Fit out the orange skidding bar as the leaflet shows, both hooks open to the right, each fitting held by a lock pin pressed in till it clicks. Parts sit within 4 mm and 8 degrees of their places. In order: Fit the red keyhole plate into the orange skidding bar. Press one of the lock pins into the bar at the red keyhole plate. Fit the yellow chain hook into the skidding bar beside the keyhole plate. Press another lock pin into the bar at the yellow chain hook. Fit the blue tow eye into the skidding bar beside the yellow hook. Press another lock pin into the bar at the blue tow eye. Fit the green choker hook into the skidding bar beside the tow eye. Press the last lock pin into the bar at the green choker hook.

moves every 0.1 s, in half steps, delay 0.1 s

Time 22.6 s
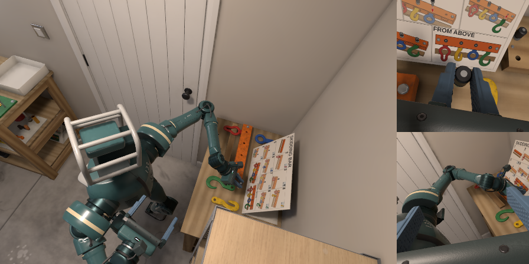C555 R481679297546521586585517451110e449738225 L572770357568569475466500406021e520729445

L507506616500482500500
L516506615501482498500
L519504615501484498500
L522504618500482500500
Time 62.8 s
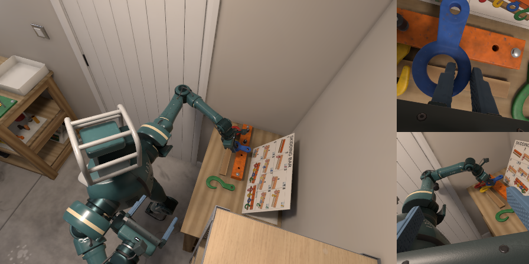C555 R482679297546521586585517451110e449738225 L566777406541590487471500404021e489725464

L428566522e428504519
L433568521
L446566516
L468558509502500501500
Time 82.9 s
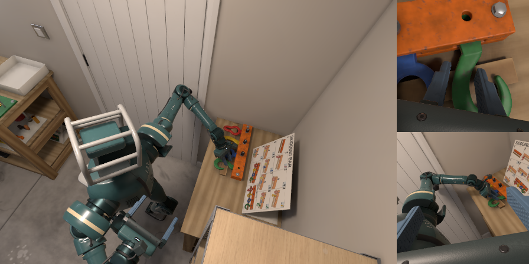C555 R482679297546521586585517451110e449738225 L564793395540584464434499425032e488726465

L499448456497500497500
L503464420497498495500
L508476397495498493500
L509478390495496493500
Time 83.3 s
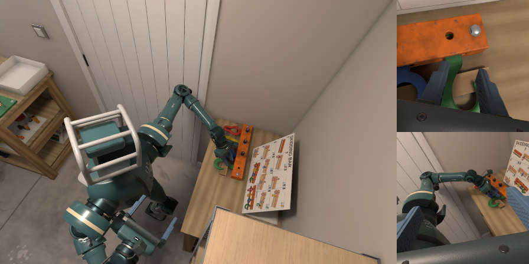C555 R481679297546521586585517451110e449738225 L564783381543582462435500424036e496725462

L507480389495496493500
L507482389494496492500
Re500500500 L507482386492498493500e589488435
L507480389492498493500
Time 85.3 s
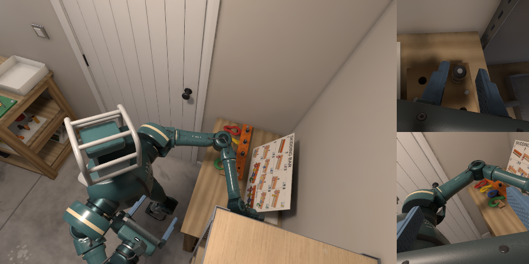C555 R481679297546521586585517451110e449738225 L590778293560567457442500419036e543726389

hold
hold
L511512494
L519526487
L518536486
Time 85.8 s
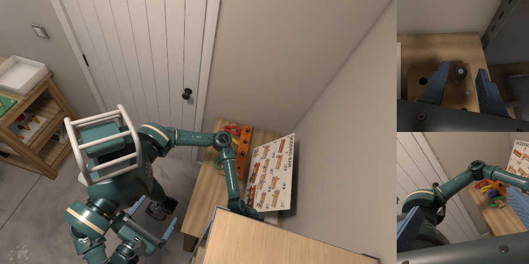C555 R481679298546521586585517451110e449738225 L591779292560567457442500419036e543727388

L511536491
L505534497
L501528498498500499464
L500518500
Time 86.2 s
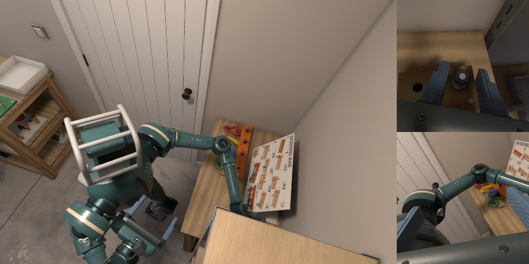C555 R481679297546521586585517451110e449738225 L593787291560567457441500419036e542731385

L500508500500500500500
L500502500
hold
hold
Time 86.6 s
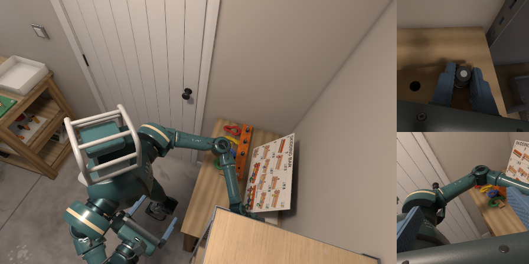C555 R481679297546521586585517451110e449738225 L593788291560567456441500419021e542732385

L500480500
L500458500e503470503
L501432498
L500426503
L495426512
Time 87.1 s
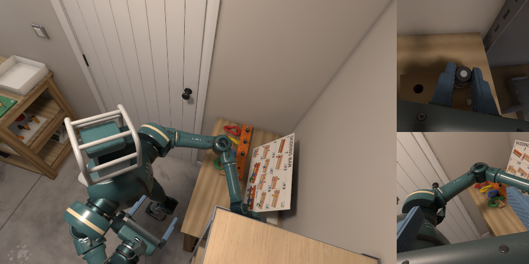C555 R481679297546521586585517451110e449738225 L593779291560567457441500419021e543725387

L489434528500496500500
L475452555500492500500
L464470580500490500500
L458484596500490500500e490486590
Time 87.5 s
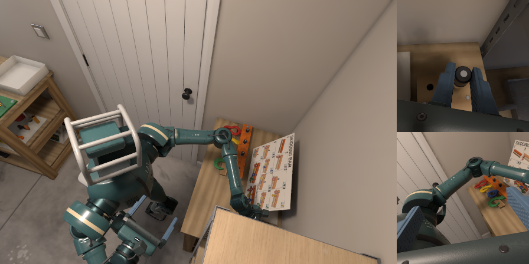C555 R481679297546520586585517451110e449738225 L590767299562567459444500417021e543720398

L457488601500488500500e485486590
L460494603500486500500e479492591
L464498607500486500500
L470506610500486500500
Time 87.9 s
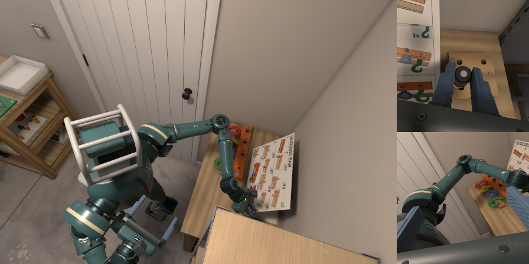C555 R481679297546520586585517451110e449738225 L581765320565567464452500412021e538719417

L475510611500486500500
L479516612502484501500
L482518612502484501500
L483520610502486501500
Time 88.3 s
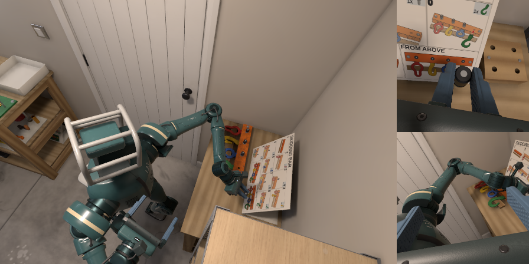C555 R481679297546521586585517451110e449738225 L576767343569567471461500408021e529722435

L485520612500486500500
L483520613500484500500
L483518610500484500500
L483518610500486500500
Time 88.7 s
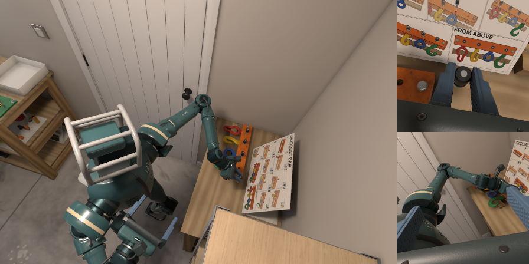C555 R481679297546521586585517451110e449738225 L572771366571567478471500404021e513724452

L483518605500486500500
L486514583500488500500
L491508559502492501500
L498504530
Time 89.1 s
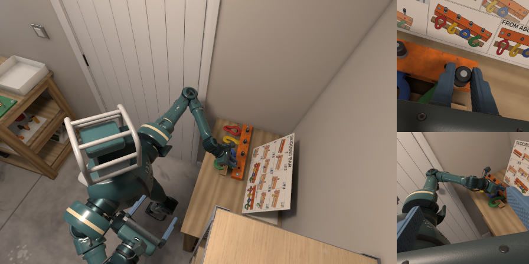C555 R481679298546521586585517451110e449738225 L569774385573567485480499402021e497725461

L499502510500498500500
hold
hold
L521500494
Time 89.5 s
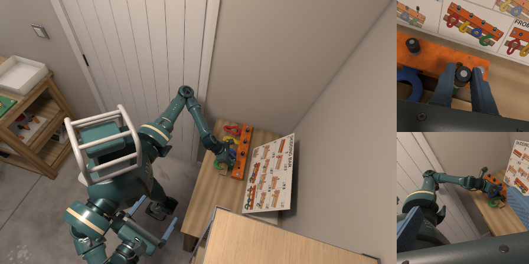C555 R481679297546521586585517451110e449738225 L569774387573567486481500402021e496725462

L543504490
L556512488
L552518490
L532526494
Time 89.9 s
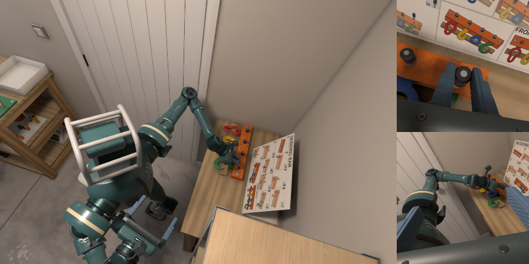C555 R482679297546521586585517451110e449738225 L577776385573567486481500402021e503725458

L511534499
L500536500
L498532499
L500518500
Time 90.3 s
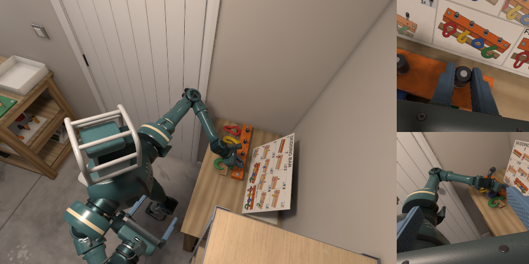C555 R481679298546521586585517451110e449738225 L580783385573567486481500402021e506725457

hold
hold
hold
L501512498
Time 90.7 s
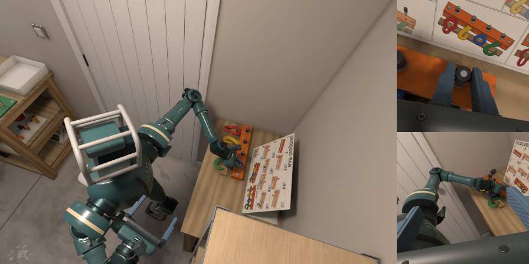C555 R481679297546521586585517451110e449738225 L580784385573567486481500402021e506725457

L501522498
L501530498
L501538498
L501536498
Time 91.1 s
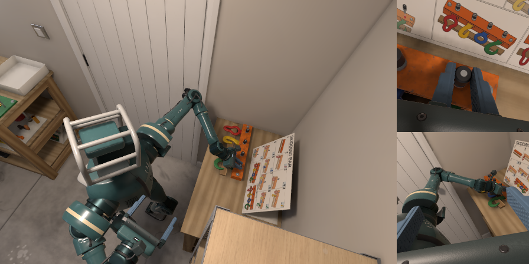C555 R481679297546521586585517451110e449738225 L580788385573566486481500402021e507726456

L501530498
L501528498
hold
L501520498
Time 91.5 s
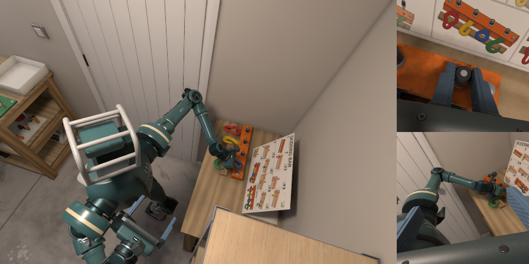C555 R481679297546520586585517451110e449738225 L580788385575565486481500402021e508726456

L498510499
L498504499
L498500499
L498498499
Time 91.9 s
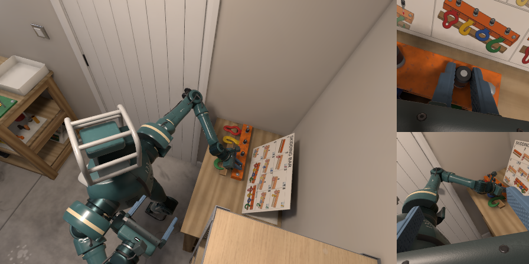C555 R481679297546521586585517451110e449738225 L580788385573567486481500402021e507726456

hold
hold
L498498499500500500514
hold
hold
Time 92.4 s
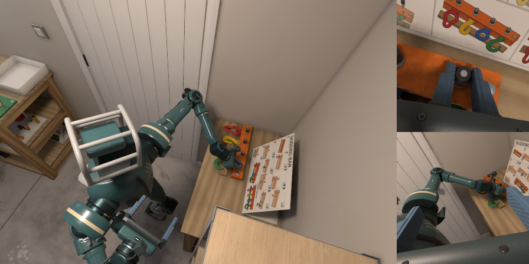C555 R481679297546521586585517451110e449738225 L580788385573567486481500402029e507726456

hold
L497490503
L492470503
L480450514500500500535
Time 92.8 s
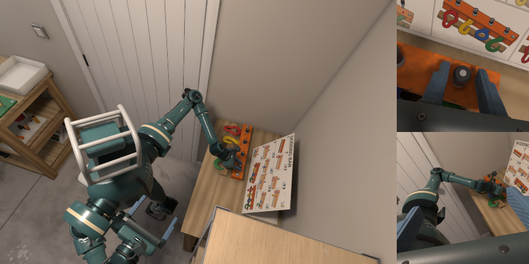C555 R482679297546521586585517451110e449738225 L580787385573567486481500402035e506726457

L468436530
L461432551
L459430562
L459434568
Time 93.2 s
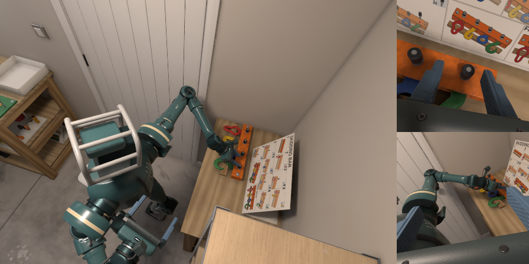C555 R481679297546521586585517451110e449738225 L573773393573567486481500402059e490723464

L459434568
L466444560e408502517
L473458546
L483474528
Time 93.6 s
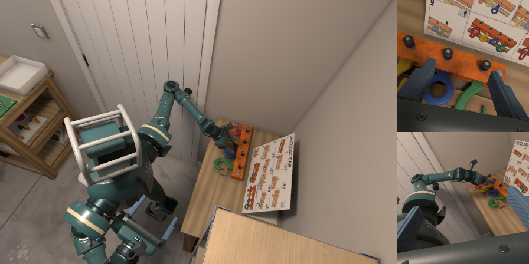C555 R481679297546520586585517451110e449738225 L565761406573567486481500402070e471723468

hold
L500498503
hold
hold
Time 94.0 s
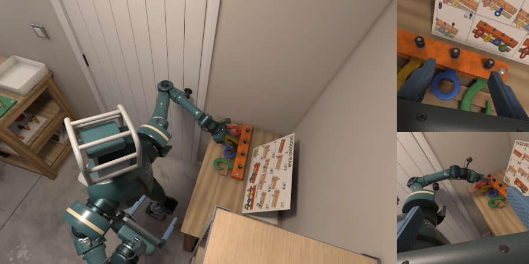C555 R481679297546521586585517451110e449738225 L564758408573567486481500402070e469723468

hold
hold
hold
hold
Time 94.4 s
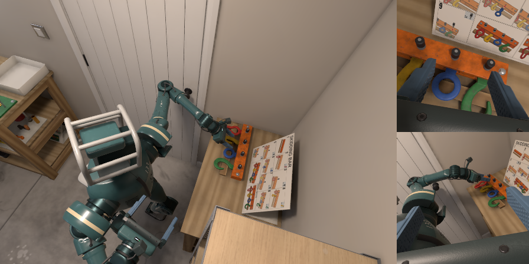C555 R481679297546521586585517451110e449738225 L564758408573567486481500402070e469723468

hold
hold
hold
hold
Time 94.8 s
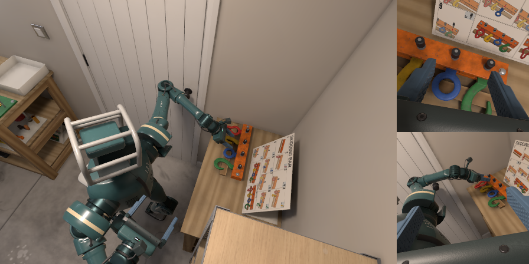C555 R481679297546521586585517451110e449738225 L564758408573567486481500402070e469723468

done
